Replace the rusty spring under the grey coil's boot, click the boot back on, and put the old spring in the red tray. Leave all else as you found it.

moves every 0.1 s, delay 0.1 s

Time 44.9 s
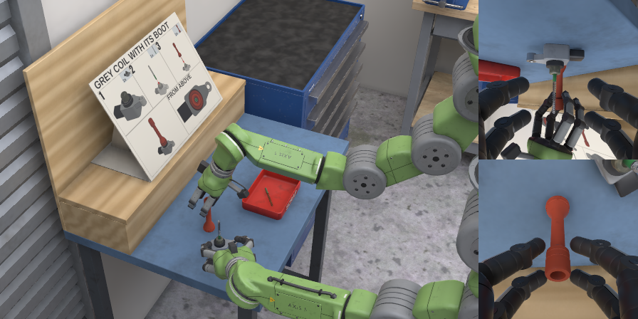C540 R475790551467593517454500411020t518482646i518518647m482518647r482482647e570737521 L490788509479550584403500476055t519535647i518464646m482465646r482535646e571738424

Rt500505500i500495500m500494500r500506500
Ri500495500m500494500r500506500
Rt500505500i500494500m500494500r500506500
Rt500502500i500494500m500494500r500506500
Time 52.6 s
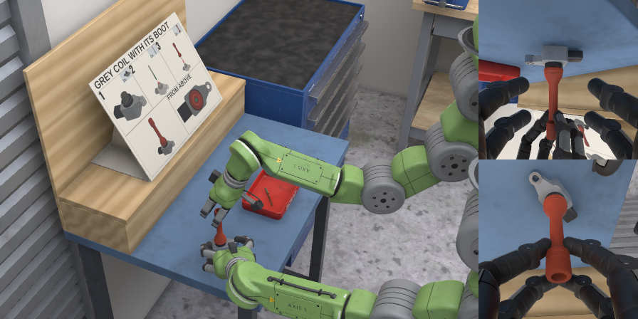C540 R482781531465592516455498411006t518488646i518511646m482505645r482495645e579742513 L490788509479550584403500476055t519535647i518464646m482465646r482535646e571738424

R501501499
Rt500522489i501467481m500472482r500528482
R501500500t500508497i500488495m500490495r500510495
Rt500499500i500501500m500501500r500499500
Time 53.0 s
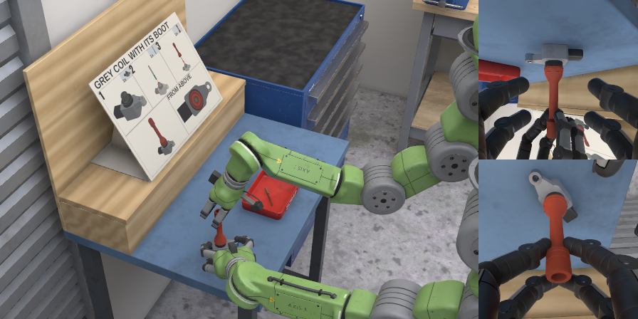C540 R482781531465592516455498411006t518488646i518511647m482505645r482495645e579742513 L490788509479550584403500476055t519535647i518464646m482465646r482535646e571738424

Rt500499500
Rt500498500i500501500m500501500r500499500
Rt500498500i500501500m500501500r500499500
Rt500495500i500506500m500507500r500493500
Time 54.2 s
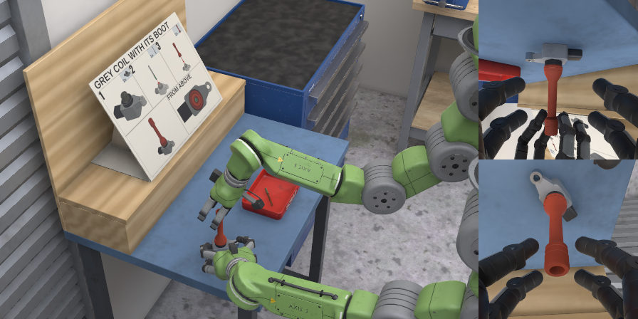C540 R484778530465592516455498411043t518470646i518529647m482529646r482471646e580742513 L490787507479550584403500476068t519542647i518459646m482458646r482542646e573738422

R522471490t500495500 L506490483
R528472488 L504491487
R530476488i500501500 L502495492
R527481489
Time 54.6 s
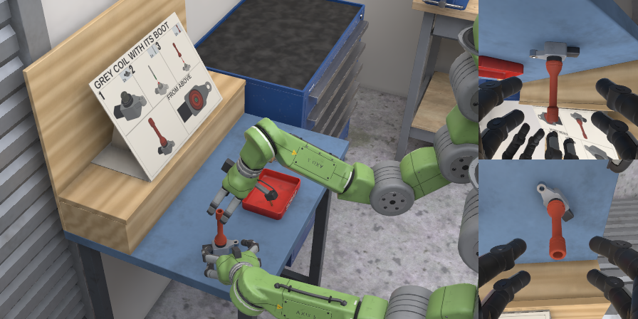C540 R493767526464592516455498411059t518462646i518538646m482537646r482462646e586742511 L492783500479550584403500475069t519543647i518458646m482457646r482543646e576738420

R519487492 L501499500
R511493495
R505497498
hold
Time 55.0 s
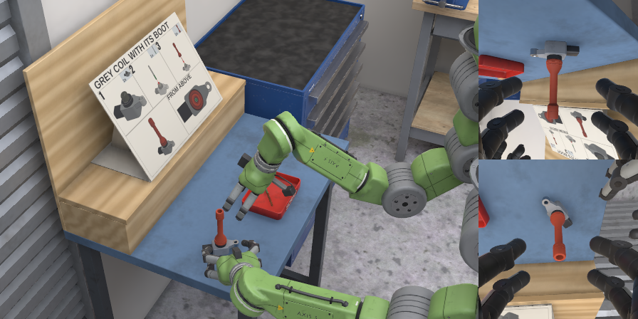C540 R500762523465592516455498411060t518462646i518538646m482538646r482462646e590742510 L492783500479550584403500476069t519543647i518458646m482457646r482543646e576738420

hold
hold
hold
hold
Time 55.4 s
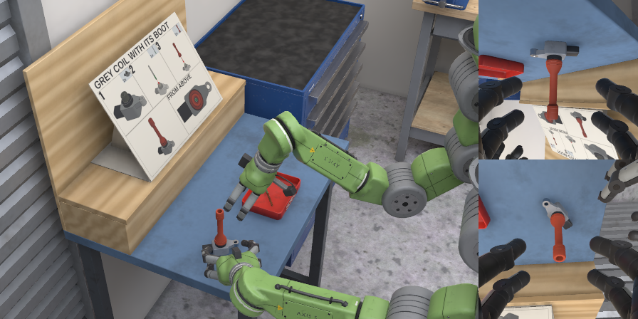C540 R500762523465592516455498411060t518462646i518538646m482538646r482462646e589742510 L492783500479550584403500476069t519543647i518458646m482457646r482543646e576738420

hold
hold
hold
hold
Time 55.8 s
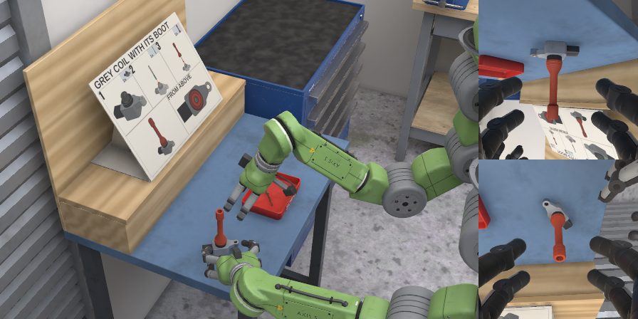C540 R500762523465592516455498411060t518462646i518538646m482538646r482462646e589742510 L492783500479550584403500476069t519543647i518458646m482457646r482543646e576738420

hold
hold
hold
hold
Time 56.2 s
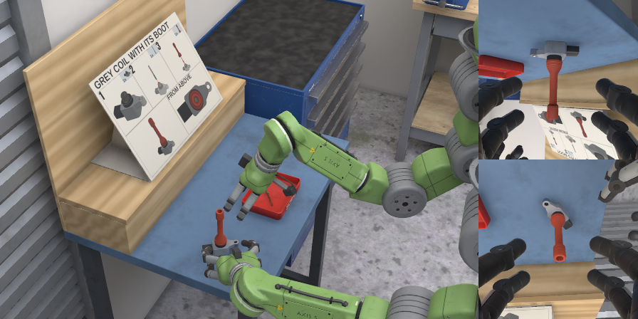C540 R500762523465592516455498411060t518462646i518538646m482538646r482462646e589742510 L492783500479550584403500476069t519543647i518458646m482457646r482543646e576738420

done
